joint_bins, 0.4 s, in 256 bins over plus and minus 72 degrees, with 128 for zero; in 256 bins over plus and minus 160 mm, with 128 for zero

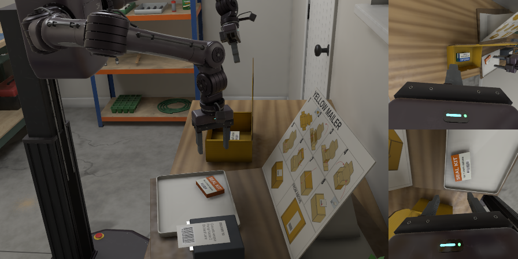R joints 100 40 -118 88 -67 12 23, 525 -227 121, -2 6 -100, -91 -41 -1, 69. L joints 97 57 -95 89 -64 22 -55, 579 214 250, 19 -50 -85, -10 -87 49, 0. Torso joints 830. Base. Camera 640 -1331 728, -14 89 -44, 99 12 -5

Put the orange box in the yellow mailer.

124 136 122 123 134 126 107 159 128 128 128 128 128 128 128 0 128 128 128 128
